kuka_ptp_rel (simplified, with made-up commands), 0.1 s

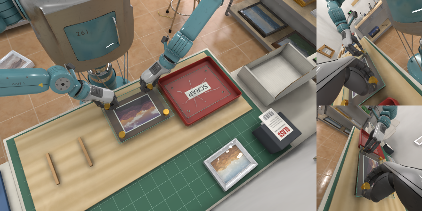R joints 115 42 -124 130 59 -34 44, 395 -81 65, 0 -1 -100, 50 86 -1, 17, tips 14 30 124, 24 63 125, 6 63 125. L joints 118 44 -128 119 113 -29 -33, 398 110 65, 0 1 -100, -5 100 1, 16, tips 15 -31 124, 24 -63 125, 6 -61 125. Torso joints 288. Base. Camera 770 -123 768, -36 28 -89, 51 86 6

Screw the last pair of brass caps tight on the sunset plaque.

R: PTP_REL {A1 -2.92, A2 -1.19, A3 3.07, A4 2.07, A5 -4.72, A6 -9.38, A7 11.85}
R: GRIP(2.1)
L: PTP_REL {A1 -3.64, A2 -1.67, A3 4.48, A4 -4.59, A5 4.47, A6 -8.06, A7 -11.73}
L: GRIP(1.7)
